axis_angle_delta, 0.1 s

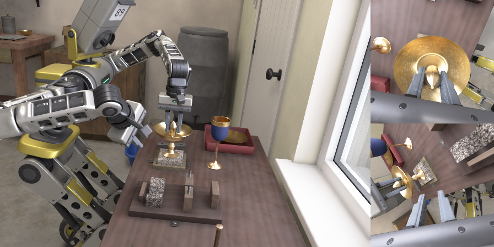R 306 -331 168, 29 62 -73, -30 -66 -69, 22. L 388 -151 135, 0 0 -100, -100 0 0, 28. Base. Camera 430 -1142 550, 0 93 -37, 100 4 9

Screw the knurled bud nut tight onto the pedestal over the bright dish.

left position: 0.0 0.0 -0.3; rotation: -0.01 -0.02 -1.00 1.0; gripper: 0.0
base: 0.0 0.0 0.0
